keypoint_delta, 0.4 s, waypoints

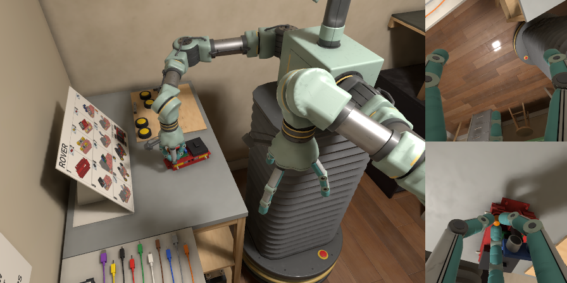R -158 773 773, -1 100 1, -19 -1 98, 9, tips 0 -12 147, 12 7 148, -11 6 147. L 149 512 424, 0 100 0, -29 0 96, 142, tips 0 82 147, 71 -41 147, -71 -41 147. Base. Camera 825, -2 67 74, 100 2 0

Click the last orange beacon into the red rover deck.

R500501500498499508501499490t500507495i489494493m511494494 L500500500500500500500500500 B500500500
